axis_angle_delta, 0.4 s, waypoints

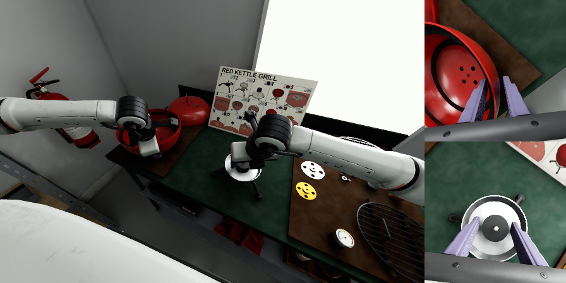R 468 22 73, 34 15 -93, 40 -91 0, 64. L 415 356 75, 28 26 -92, -68 -62 -38, 33. Base. Camera 146 27 500, 66 23 -72, 33 -94 0

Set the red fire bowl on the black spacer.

right position: -0.3 -0.2 1.8
left position: 0.7 0.7 -2.3; rotation: -0.16 -0.97 -0.21 0.1
base: 0.0 0.0 0.0
